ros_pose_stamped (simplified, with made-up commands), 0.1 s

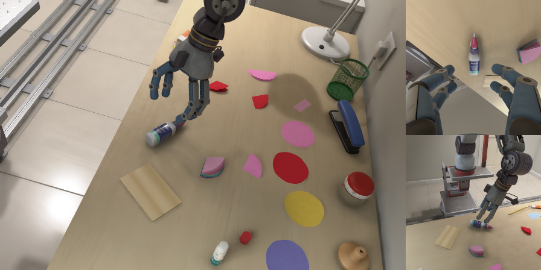R 875 -60 95, -18 -29 -94, 85 -53 0, 66, tips 18 -41 147, 18 41 147, -18 41 147, -18 -41 147. Camera 967 -623 678, -1 65 -76, 96 23 18
pose: {position: {x: 0.8749, y: -0.0599, z: 0.0952}, orientation: {x: 0.862, y: 0.476, z: -0.152, w: 0.083}}
gripper: {position: 0.0657}
thumb: {thumb_x: 0.0184, thumb_y: -0.0410, thumb_z: 0.1466}
index: {index_x: 0.0184, index_y: 0.0407, index_z: 0.1467}
middle: {middle_x: -0.0184, middle_y: 0.0407, middle_z: 0.1467}
ring: {ring_x: -0.0184, ring_y: -0.0407, ring_z: 0.1467}

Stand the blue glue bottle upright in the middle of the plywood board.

pose: {position: {x: 0.8732, y: -0.0603, z: 0.0900}, orientation: {x: 0.864, y: 0.473, z: -0.152, w: 0.083}}
thumb: {thumb_x: 0.0184, thumb_y: -0.0407, thumb_z: 0.1465}
index: {index_x: 0.0184, index_y: 0.0411, index_z: 0.1467}
middle: {middle_x: -0.0184, middle_y: 0.0411, middle_z: 0.1467}
ring: {ring_x: -0.0184, ring_y: -0.0411, ring_z: 0.1467}
